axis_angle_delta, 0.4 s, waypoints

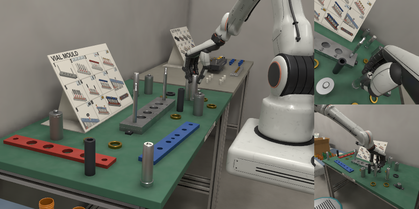R 486 -457 131, 0 0 -100, 100 -10 0, 18, tips 21 49 175, 30 87 178, 5 89 178, -18 83 173, -40 86 155. Base. Camera 31 1015 480, 38 -88 -30, -91 -41 5

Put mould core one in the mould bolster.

position: 1.7 5.6 8.5; rotation: -0.02 -0.02 1.00 2.4; gripper: 0.2; thumb: 0.3 3.2 -1.3; index: -0.1 -1.9 -0.7; middle: 0.1 -1.5 -0.6; ring: 0.0 0.1 0.0; little: 0.0 0.0 0.0
base: 0.0 0.0 0.0
